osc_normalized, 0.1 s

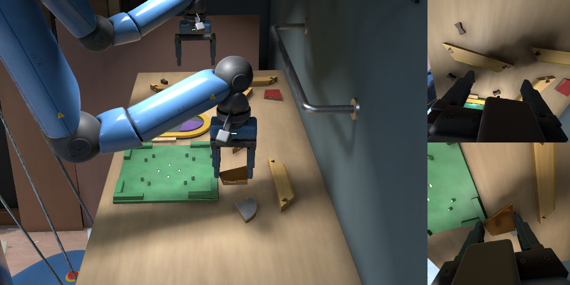R 481 -211 73, 0 -1 -100, 92 -38 1, 61. L 567 351 111, 0 0 -100, 95 -30 0, 94. Base. Camera 168 -1032 668, 27 82 -51, 95 -32 -1

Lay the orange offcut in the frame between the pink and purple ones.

[-0.028, 0.164, -0.003, 0.001, -0.001, 0.161, -0.14, 0.000, 0.000, 0.000, 0.000, 0.000, 0.000, -1.00, 0.000, 0.000, 0.000]
